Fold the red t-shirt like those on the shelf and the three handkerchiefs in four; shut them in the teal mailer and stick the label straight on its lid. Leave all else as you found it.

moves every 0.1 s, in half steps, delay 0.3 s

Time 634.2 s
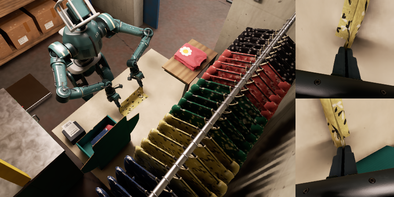C557 R458857456535589470568454443002e384781431 L500856505535589470432546557003e509798591

R477530520495500494500 L477530520496500495500e494514508
R477530520498500494500 L476532521496500495500
R476530521496500495500 L476530518496500495500
R474530519 L476530521499500496500
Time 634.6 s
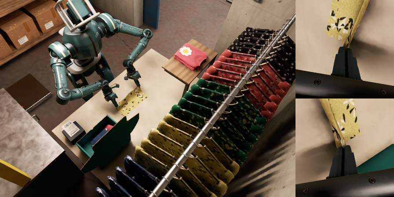C557 R453864461539586466565448445002e383787431 L494863510539586466435552555003e508802594

R477528520497500497500 L477528520497500497500
R486518512 L485516510
L495506504500500500500
hold
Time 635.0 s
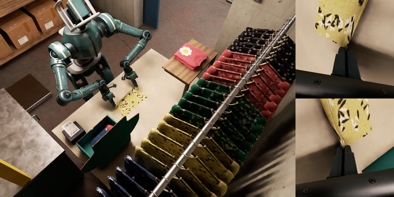C557 R447870465542584464564445446002e382793432 L489869514542583465436555554003e506807595

hold
hold
R494476505500500500523e499484496 L494474505500500500523
R488454508501500502500e496470493 L488450510501498502500
R490454506504494510500e496458490 L486452512504492510500
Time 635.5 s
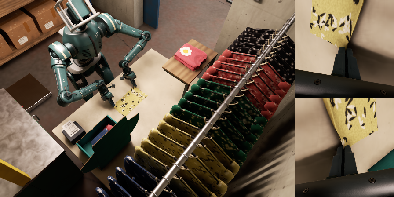C557 R446872466543583464564444447002e382794432 L488871515542583464437556554003e506807596

R497464503506488519500 L489464509506484519500
R501468502507484523500 L492470507506480522500
R500472500508484522500 L492472507506482522500
R498482501506492513500 L494482505503490513500
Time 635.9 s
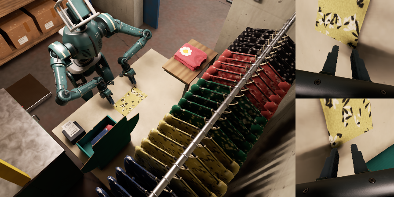C557 R445863468538587468570450448025e382785430 L485861517538587468429550551026e507804596

R500494500501498504500
hold
R500502500
hold
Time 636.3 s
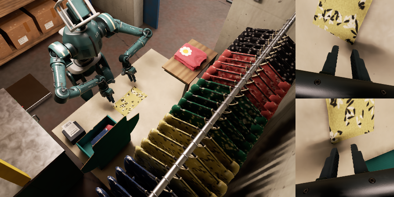C557 R445859468531591474578460451025e382780430 L484857518532591473421541545026e508802596

hold
R513498491501488507515 L500498497501488507515
R527496485502476514500 L500496494500476513500
R534496481503470516500 L499496493499474514500
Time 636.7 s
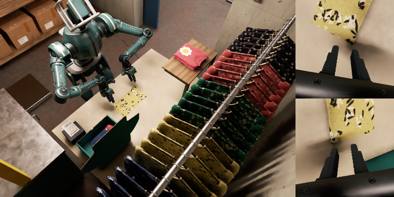C557 R445859468531591474578460452025e382780430 L484857518532591473421541545026e508802596

R532496483504470517500 L498496494498474513500
R531494481503472519500 L498496494498474513500
R531494481502472517500 L499496493499474514500e499500490
R531496481503470516500 L498496494499472514500
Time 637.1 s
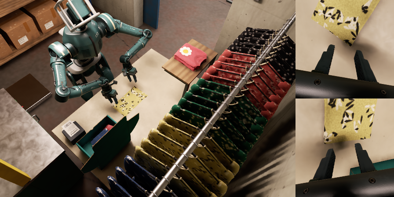C557 R451858464525595482590471468040e384776431 L484856517527594478410533529041e507803594

R531494481503470516506 L498496494499472511506
R531494481503470516500 L496496493499474511500
R531496484502470514500 L496496490498474513500
R532502494503470513500 L494502487499472511500
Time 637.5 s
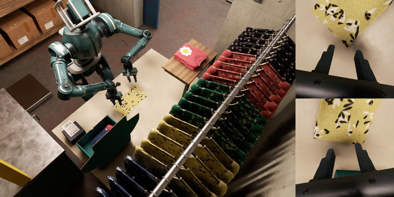C557 R458857459516598488598483488042e389773433 L483856515522596483403523509043e507804591

R534508505505468509500e537506518 L490508482501470510500
R533510508505468506500 L487510479501468510500
R534508505504468507500 L487508479499468508500
R534508505505468509500 L487508479499470508500
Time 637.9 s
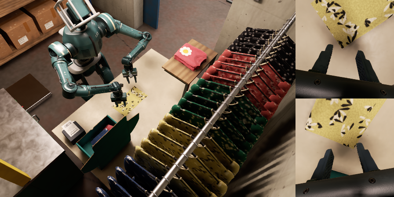C557 R465857458508600494599493511046e396774436 L482856512516598486402515488047e506807588

R532510507505468509500 L487510479501470507500
R532510507505468506500 L487508479501470507500e491508474
R534508505504468507500 L487508479499470508500
R534508505504468507500 L487508479499468508500
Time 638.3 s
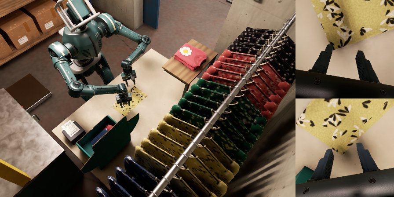C557 R473859459503600500594498534046e404777440 L479858508513599491407509465047e504810581

R535512510504468507500 L483512478499468508500
R538522525504468505500 L477520467501468507500
R542532543504468502500 L469532455501468507500
R546538550503466500500 L464538449500468506500
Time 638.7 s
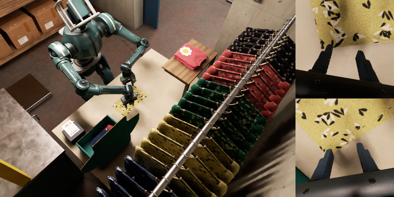C557 R480861460497600503583501556046e412782447 L476860503508599493418503444047e501813576

R542536548503470500500 L464536452500470506500
R525524532502482499500 L478522471500482503500
R509508511 L494506490
L499500498
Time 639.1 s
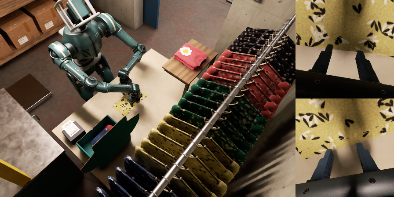C557 R490869471494600505567500574046e422789460 L468868493505600496434500425047e493819565

R500500500500500500500
hold
hold
R498512494 L499512498
R495522488 L497524497
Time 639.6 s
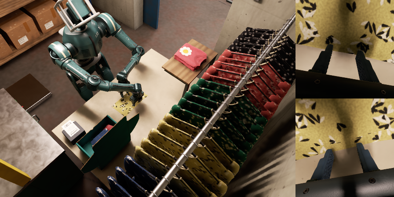C557 R491870472494600505565500576046e423790462 L467868492505600496435500424047e492820564

R495516491e499502498 L497518497
R497504497499500498500
L498500501499500498500
hold
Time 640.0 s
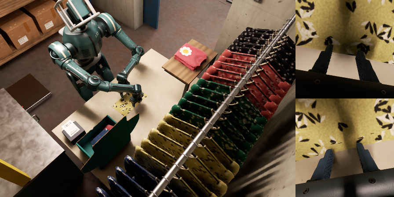C557 R490873471494600505565500576046e423792462 L467872491505600496435500424047e491821564

hold
hold
R500504500 L502502499502500499500
R500506500501500502500 L502504499
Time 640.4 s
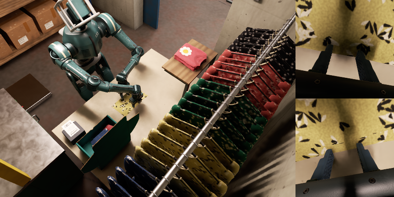C557 R490873470495600504565500576046e423791462 L467872491505600495435500424047e491821564

R500508500 L502504499
R500508500 L501506502
R501508502 L501508502
R501506502
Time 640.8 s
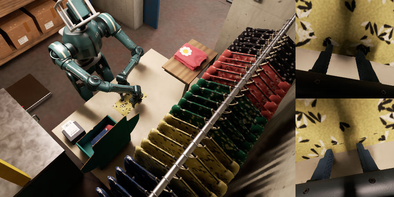C557 R490874470494600505565500576046e423792462 L467872491506600496435500424047e491821564

R500506500
R498506501 L499502498
R498508501 L499504498
R500508500 L500506500
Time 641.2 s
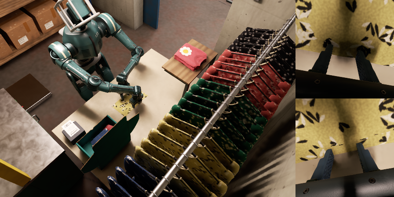C557 R490876470494600505565500576046e423793463 L467873491506600496435500424047e491822564

R500508500 L502508499
L502508499
L500506500
R499508498500500500493 L501508502501500502493
